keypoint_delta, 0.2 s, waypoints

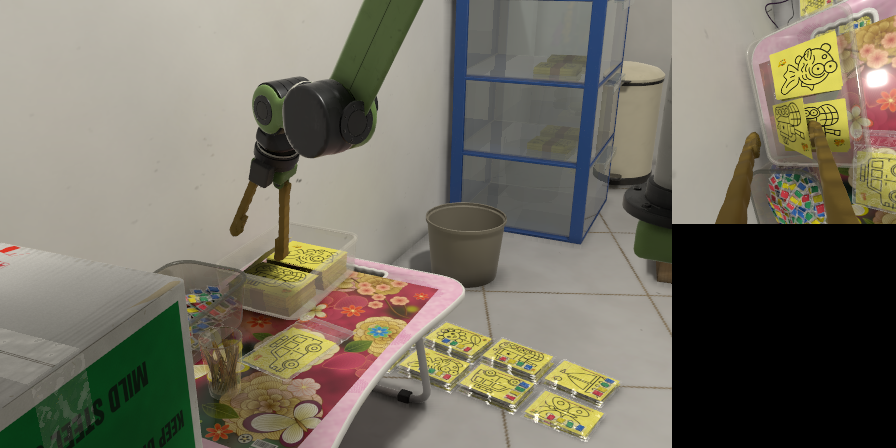R -140 486 1137, -24 94 26, 84 33 -44, 73. Camera 854, -1 38 93, 100 3 0

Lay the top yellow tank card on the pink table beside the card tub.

R506498506509503476446487508
